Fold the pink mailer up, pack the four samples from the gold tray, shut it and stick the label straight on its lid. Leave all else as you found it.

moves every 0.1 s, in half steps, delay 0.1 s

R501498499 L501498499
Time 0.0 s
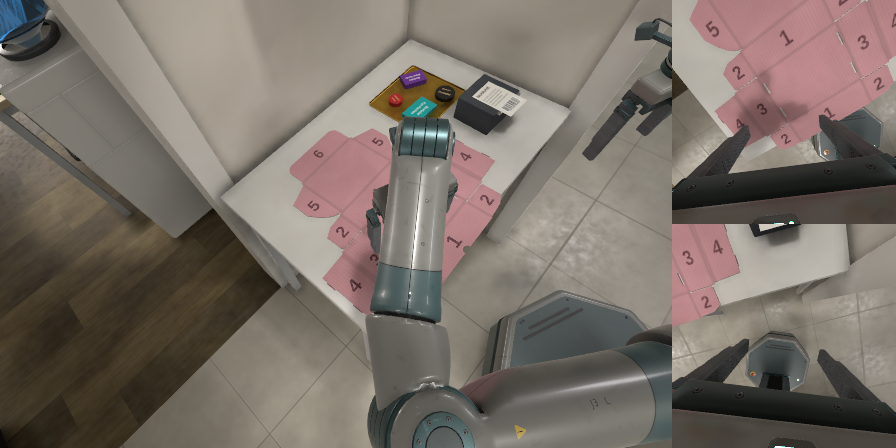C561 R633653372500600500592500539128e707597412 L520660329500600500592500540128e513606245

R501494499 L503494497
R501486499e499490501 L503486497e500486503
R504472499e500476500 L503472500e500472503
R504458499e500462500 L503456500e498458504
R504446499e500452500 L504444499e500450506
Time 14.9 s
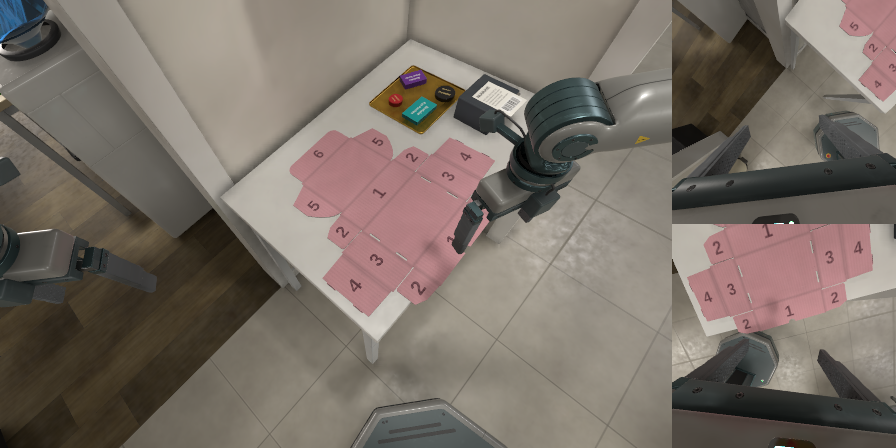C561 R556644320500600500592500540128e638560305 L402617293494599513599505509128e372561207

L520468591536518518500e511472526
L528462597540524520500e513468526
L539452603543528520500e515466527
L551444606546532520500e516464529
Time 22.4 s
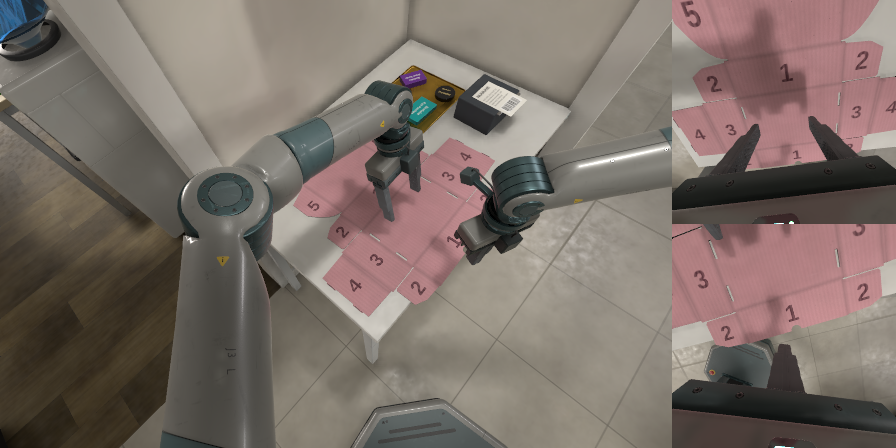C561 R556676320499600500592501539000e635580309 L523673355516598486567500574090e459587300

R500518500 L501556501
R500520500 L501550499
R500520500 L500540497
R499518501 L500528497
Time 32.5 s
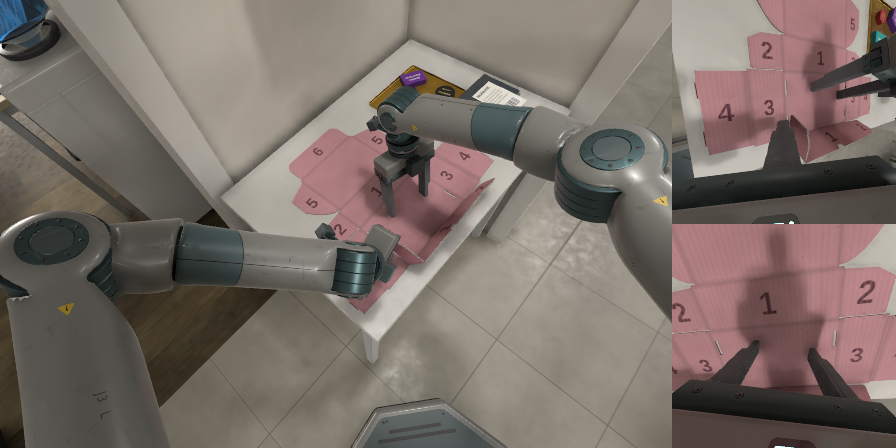C561 R527686363511598483584500554090e576596315 L509676324525588539550453573000e418578284

R484482515518500510500 L429484545454432492500
R461476537539500524500 L439492558463430493500
R443476553557500537500 L443498568469428496520
R430488563567500544500 L441502575472424499500e526508519
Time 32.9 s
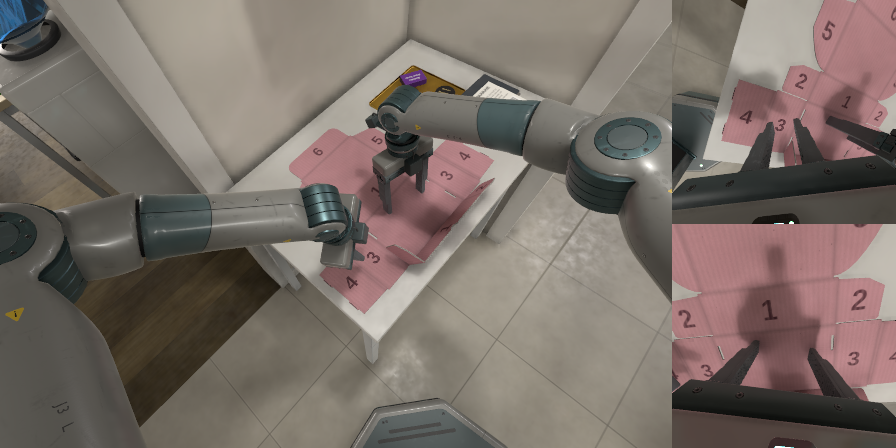C561 R525685365508599489584499554091e581592316 L497673329520596521519475595036e414571281

R436500555561500541500 L438504583472418502520
R455512531537498528500 L435504586473416503500
R480520511 L434504587476416506520
R496524501 L434504587479416506500
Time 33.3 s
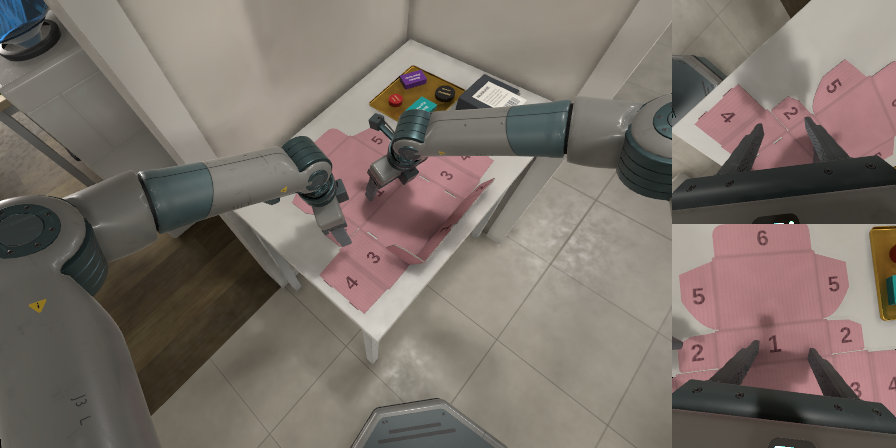C561 R513684376484595527584499554091e593589317 L484674345512599509465496594076e419573285

R501520499501500501500 L439508587481418509513
L446520589484422509500
L458530589487430510500
L471542583493444507500
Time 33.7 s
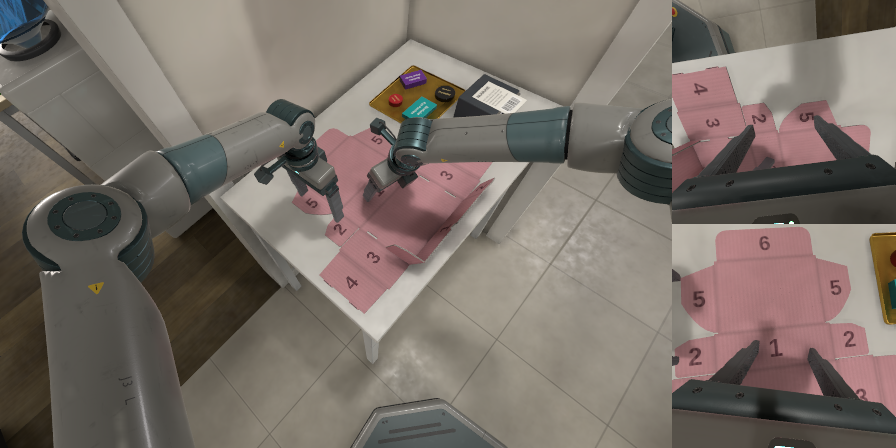C561 R513686376481594529584500554091e593590317 L473675361506600500423505564110e430578291

L485542569497460506500
L493532542500478503500
hold
hold
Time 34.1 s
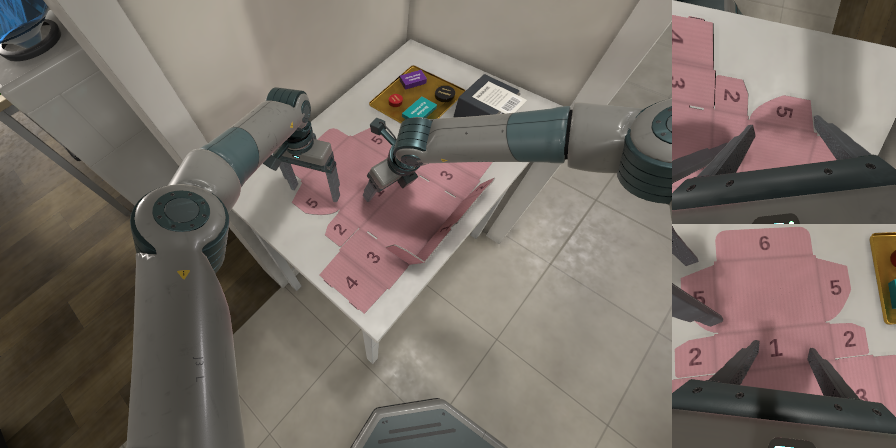C561 R513686376481594529584500554091e593590317 L469682374504600496408505539110e446590297

hold
hold
hold
hold
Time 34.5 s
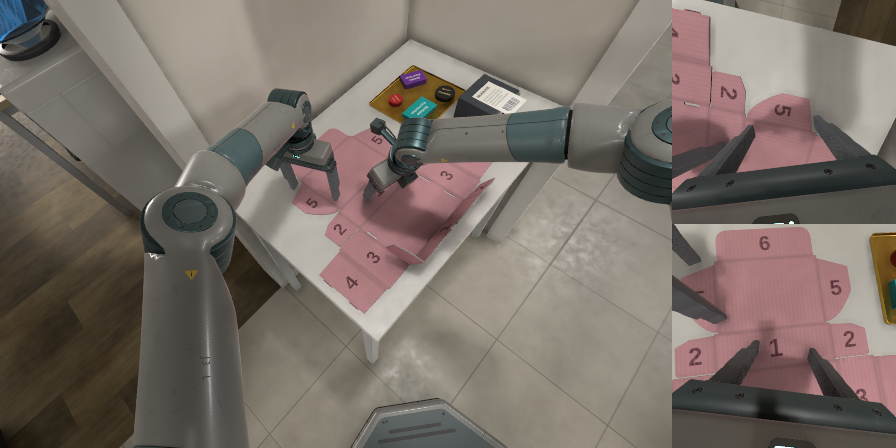C561 R513686376481594529584500554091e593590317 L469683374503600497408504539110e446590297

L501500499
L503500500
hold
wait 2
L501510499
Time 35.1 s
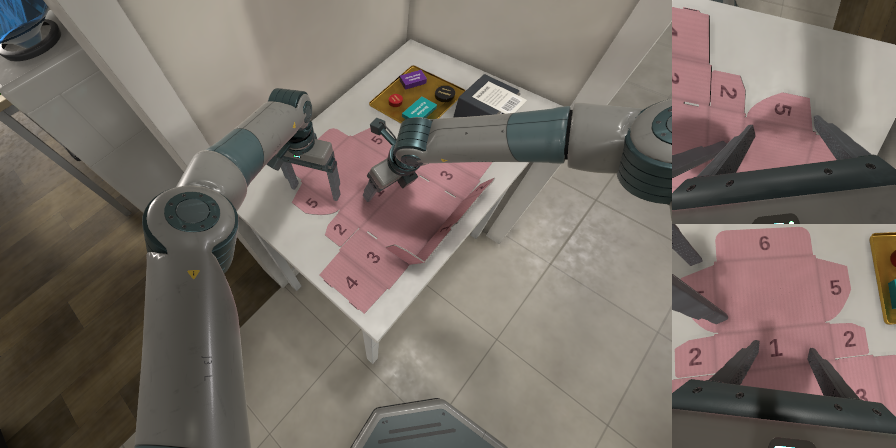C561 R513686376481594529584500554091e593590317 L469683375503600497408504539110e447590297

L501520499
L501526499
L503520497
L507510493
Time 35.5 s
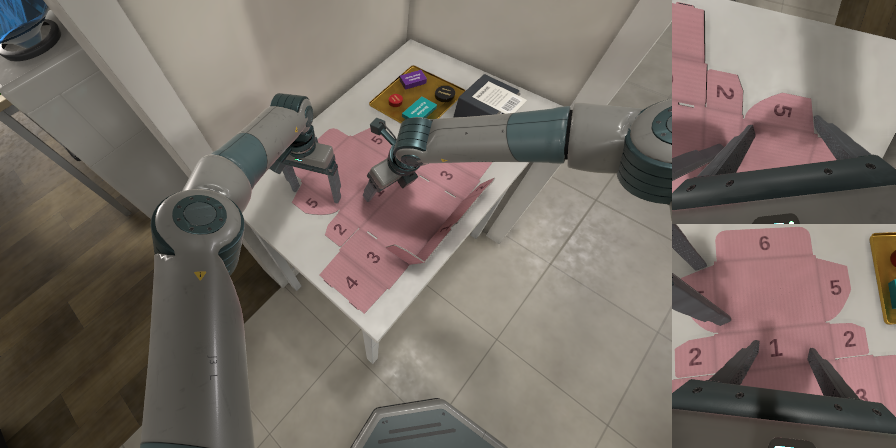C561 R513686376481594529584500554091e593590317 L470686375503600497408504539110e448593298

L512504486
L512504486
L510502488
L510492490
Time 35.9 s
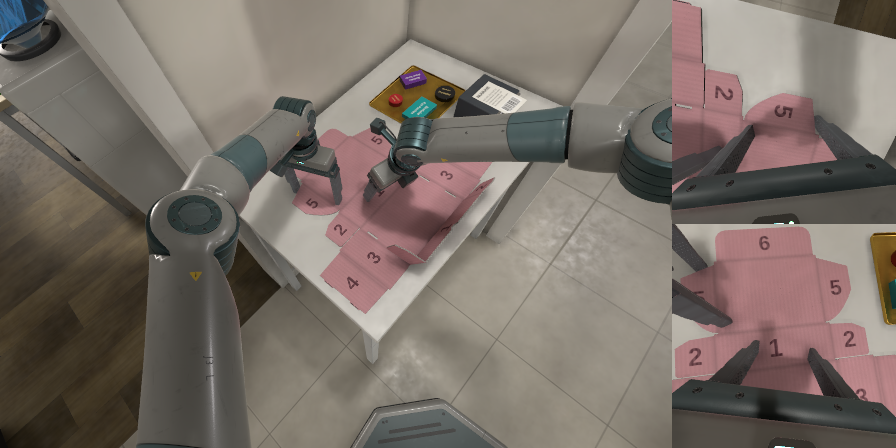C561 R513686376481594529584500555091e594590317 L470687374502600498408503539111e447592297

L509478492497502497500
L512456492495504494500
L513440490492504488500
L517428484488508484500
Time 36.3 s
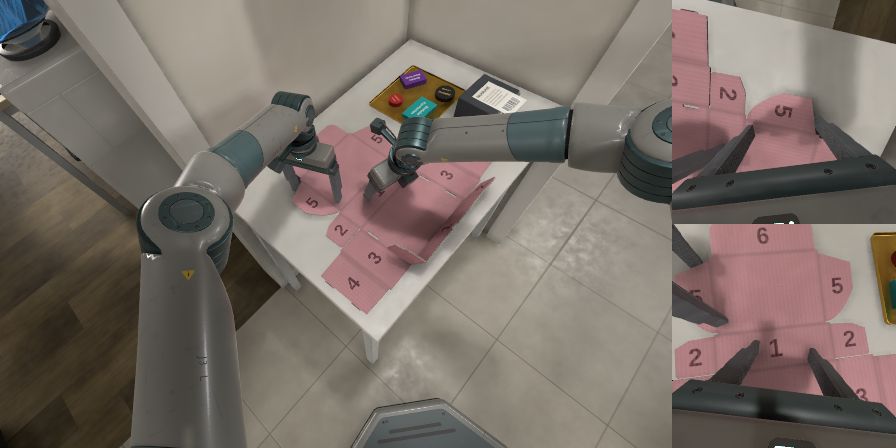C561 R513686376481594529584500555091e594590317 L470684373503600497408504539111e446590297

L522420477484512480500
L529414467484516477500
L535414461482520475500
L540418455482522473500
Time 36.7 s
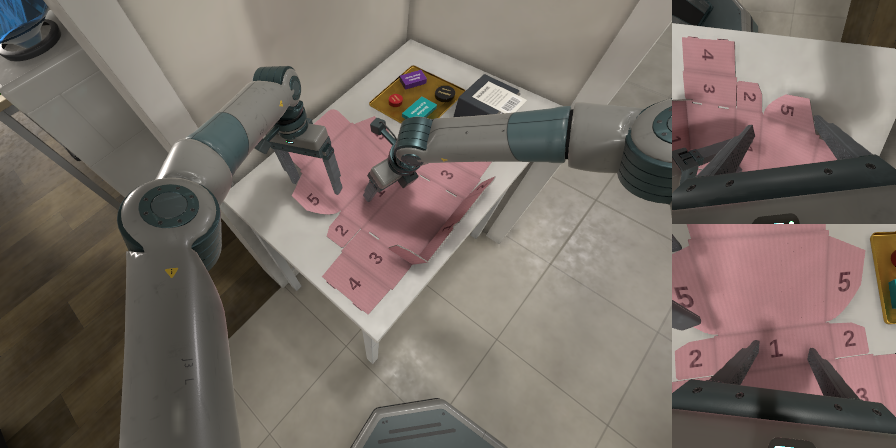C561 R513686376482594529584500554090e594590317 L473668370514598488412518544111e444585297

L543424449484524471500
L537432449487522474500e486478494
L538444447489520477500
L537462452492518483500
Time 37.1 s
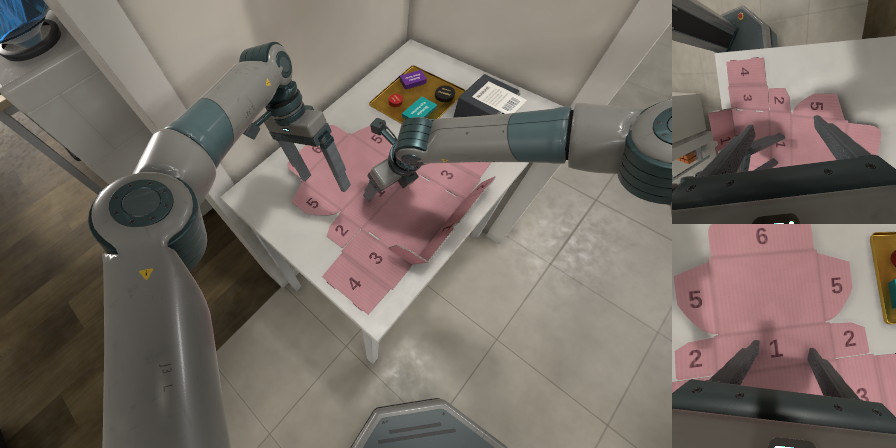C561 R513686376481594529584500554090e594590317 L480655361527593476424535554110e441581296

L535484456496514490490
L529514467504510502500
L518542478514506512471
L483568511525506523500
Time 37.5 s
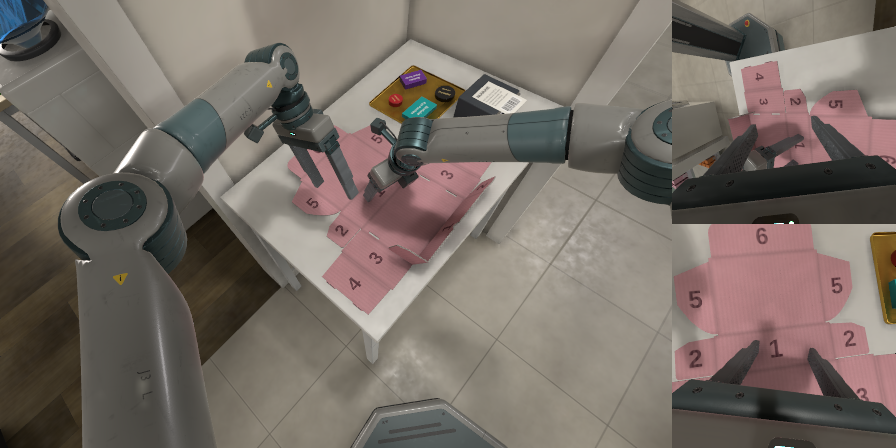C561 R513686376481594529584500554090e594590317 L486654354528592474430538560086e436578294

L448576541532506531460
L448556541526506525460
L472528523
hold
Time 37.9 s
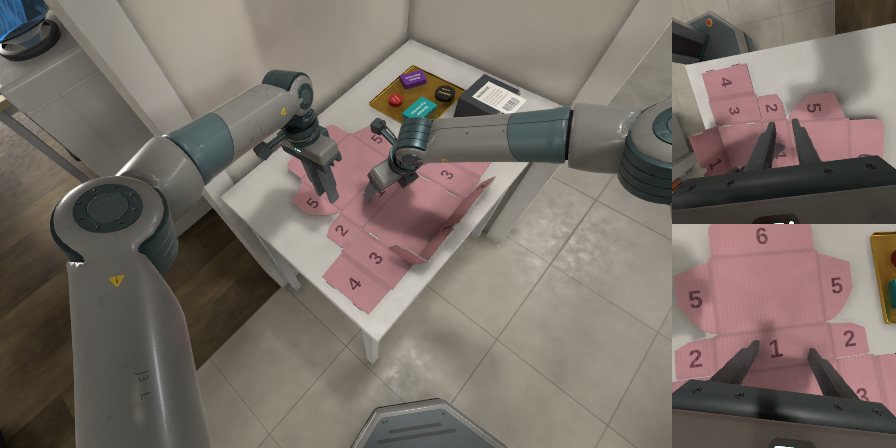C561 R513686376481594529584500554090e594590317 L479665359513598488428517567030e434578293

L499500501501500501470
hold
hold
hold
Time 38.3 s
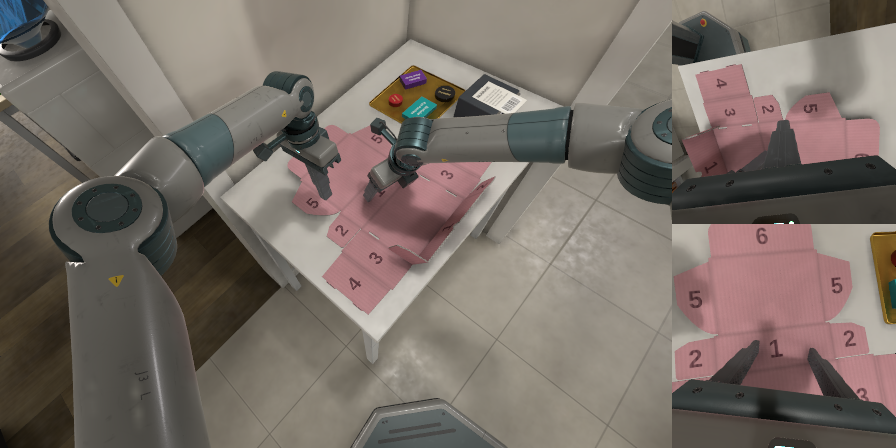C561 R513686376481594529584500554090e594590317 L479666359511599489428516567000e434578293

hold
hold
L501498499500500500540
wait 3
L492492497500498500536
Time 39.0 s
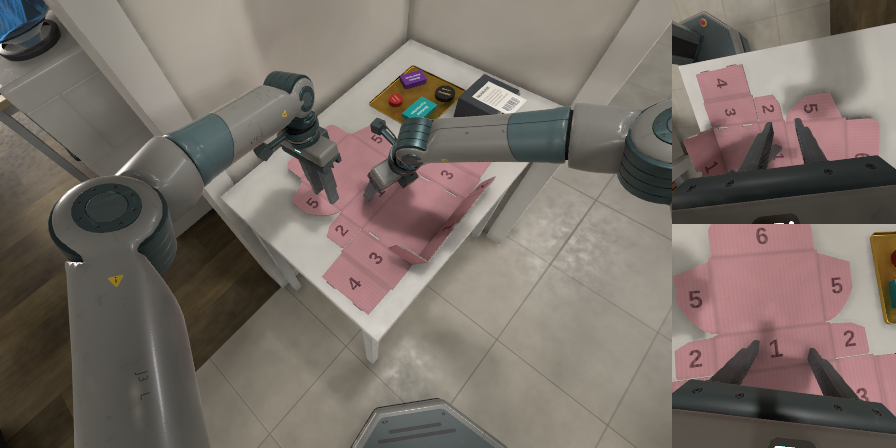C561 R513686376481594529584500554090e594590317 L479665359511599489428516567040e434577293

L475478494
L459482503501492501540
L453506523503478506534
L460542545505464511500
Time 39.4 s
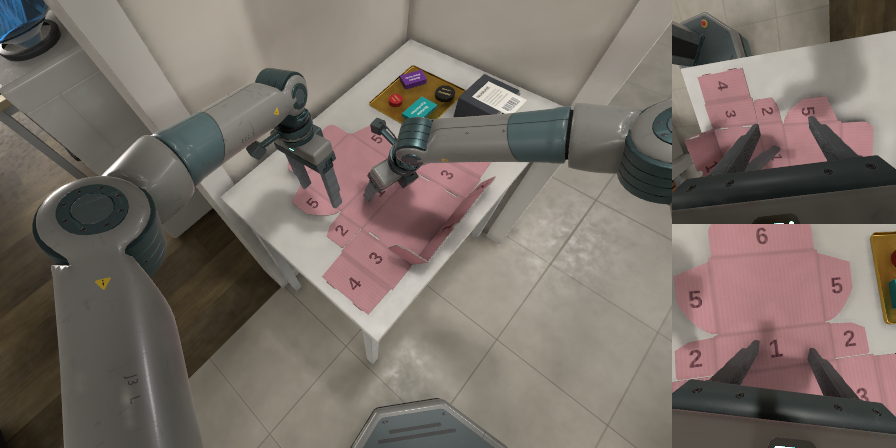C561 R513686376481594529584500554090e593590317 L476663359511599490427515567090e431576291

L477570563505458514500
L491578563505460514500
L500570555505466511500
L500548538505476509500
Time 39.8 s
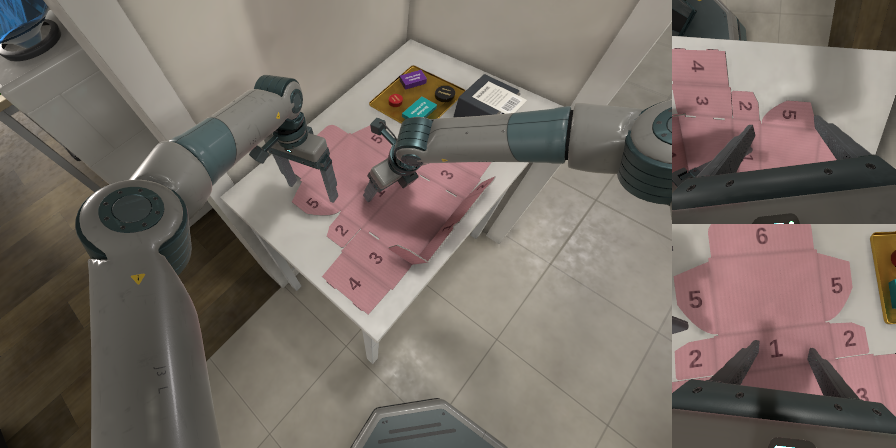C561 R513686376481594529584500554090e594590317 L470673369506600494412508548110e439583295

L499526520504486504500
hold
L500502500
hold
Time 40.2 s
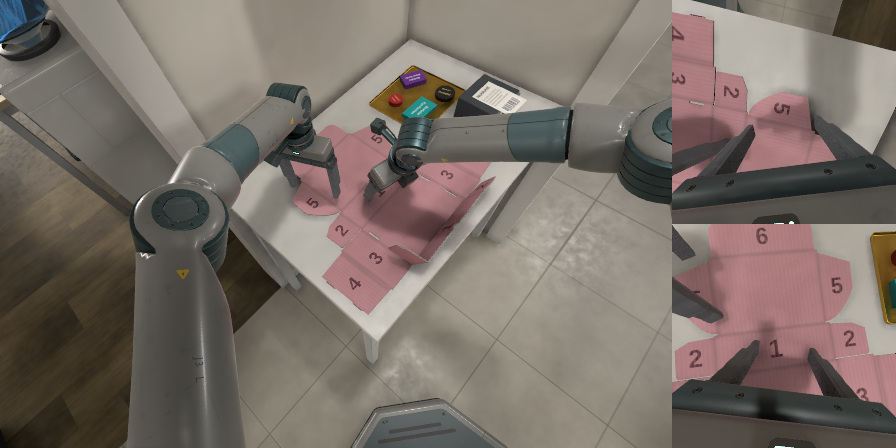C561 R513686376481594529584500554090e593590317 L470679374503600497407504537110e445588297

hold
L501518499
L503538497
L504546496
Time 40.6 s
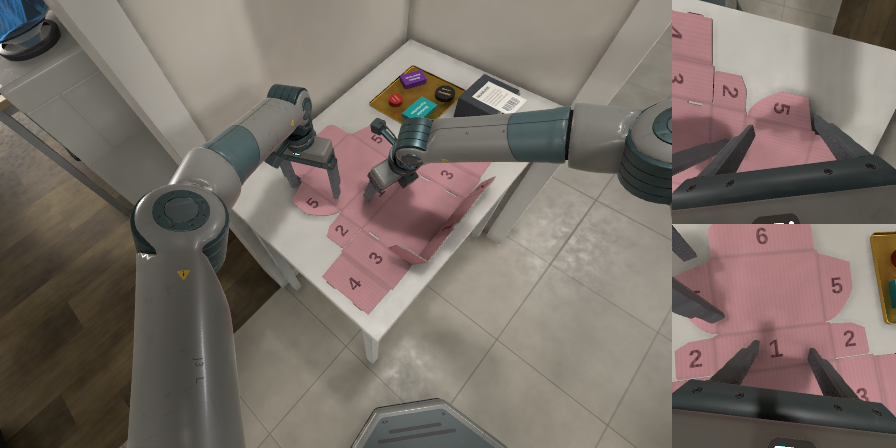C561 R513686376481594529584500554090e594590317 L470681374503600497407504537110e445588297

L506536497
L510522490
L515508486
hold
